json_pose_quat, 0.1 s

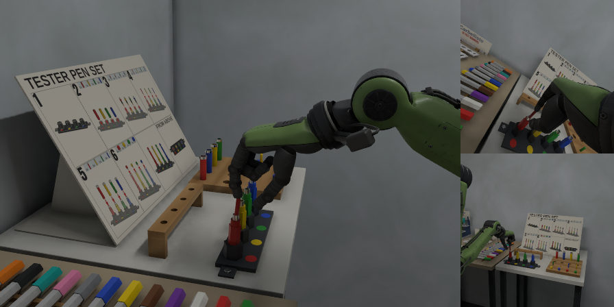R 424 -163 964, 31 -1 -95, 95 -1 31, 8, tips 15 29 125, 15 62 125, 7 43 74, -10 40 66. Camera 269 366 1208, 31 -90 -31, -94 -34 3
{"arm": {"position": [0.424, -0.163, 0.964], "rotation": [0.112, 0.703, 0.693, 0.109], "gripper": 0.008, "thumb": [0.015, 0.029, 0.125], "index": [0.015, 0.062, 0.125], "middle": [0.007, 0.043, 0.074], "ring": [-0.010, 0.040, 0.066]}}

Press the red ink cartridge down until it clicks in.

{"arm": {"position": [0.422, -0.165, 0.942], "rotation": [0.093, 0.706, 0.696, 0.090], "gripper": 0.006, "index": [0.016, 0.058, 0.124], "middle": [0.006, 0.043, 0.073], "ring": [-0.010, 0.040, 0.065]}}
